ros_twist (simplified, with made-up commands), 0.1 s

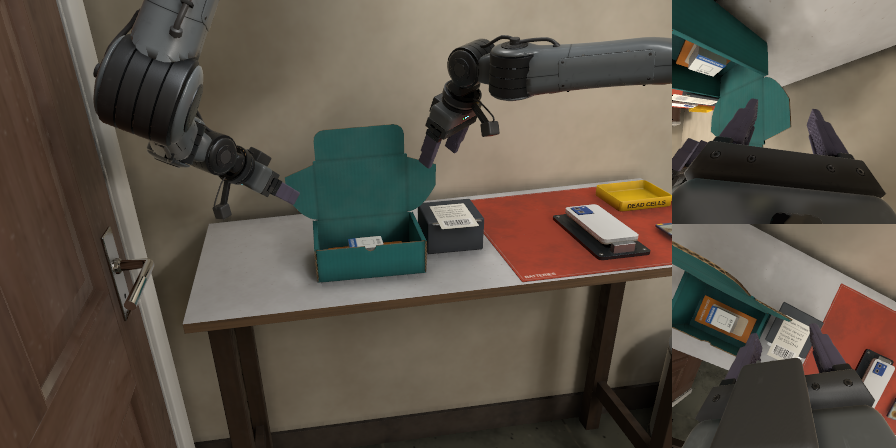R 344 -44 216, 44 14 -89, 53 -83 13, 70. L 365 287 167, 60 -50 -63, 74 65 18, 70. Base. Camera -668 272 565, 90 -9 -43, -13 -99 -7

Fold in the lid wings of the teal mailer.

right_twist: {linear: {x: 0.035, y: 0.020, z: -0.064}, angular: {x: -0.21, y: -0.04, z: 0.47}}
right_gripper: {position: 0.070}
left_twist: {linear: {x: 0.000, y: 0.000, z: 0.000}, angular: {x: 0.00, y: 0.00, z: 0.00}}
left_gripper: {position: 0.070}
cmd_vel: {linear: {x: 0.000, y: 0.000}, angular: {z: 0.00}}
